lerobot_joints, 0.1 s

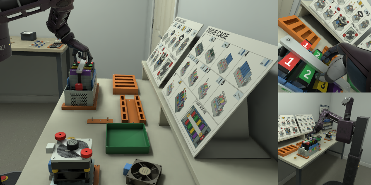R joints 113 -7 -113 114 66 -80 127, 396 130 165, 5 -1 -100, 100 -1 5, 36, tips 13 14 105, 20 63 106, 6 62 105, -8 35 49, -19 34 45. Torso joints 650. Base. Camera 531 -954 458, 12 92 -37, 99 -10 6
{"j1.pos": 112.9, "j2.pos": -7.1, "j3.pos": -112.7, "j4.pos": 114.5, "j5.pos": 66.4, "j6.pos": -80.0, "j7.pos": 127.4, "grip.pos": 45, "thumb_x.pos": 12.5, "thumb_y.pos": 14.0, "thumb_z.pos": 104.5, "index_x.pos": 19.7, "index_y.pos": 62.8, "index_z.pos": 105.9, "middle_x.pos": 5.6, "middle_y.pos": 62.1, "middle_z.pos": 105.5, "ring_x.pos": -8.1, "ring_y.pos": 35.0, "ring_z.pos": 49.1, "little_x.pos": -18.6, "little_y.pos": 34.2, "little_z.pos": 44.9, "t1.pos": 650.4, "forward.pos": 0.0, "left.pos": 0.0, "turn_left.pos": 0.0}

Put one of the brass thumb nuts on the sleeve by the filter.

{"j1.pos": 112.9, "j2.pos": -7.0, "j3.pos": -112.7, "j4.pos": 114.6, "j5.pos": 66.3, "j6.pos": -80.0, "j7.pos": 127.4, "grip.pos": 43, "thumb_x.pos": 13.3, "thumb_y.pos": 15.5, "thumb_z.pos": 104.5, "index_x.pos": 19.5, "index_y.pos": 63.7, "index_z.pos": 105.8, "middle_x.pos": 5.5, "middle_y.pos": 63.8, "middle_z.pos": 105.5, "ring_x.pos": -8.2, "ring_y.pos": 34.7, "ring_z.pos": 51.6, "little_x.pos": -18.5, "little_y.pos": 34.0, "little_z.pos": 48.0, "t1.pos": 650.3, "forward.pos": 0.0, "left.pos": 0.0, "turn_left.pos": 0.0}
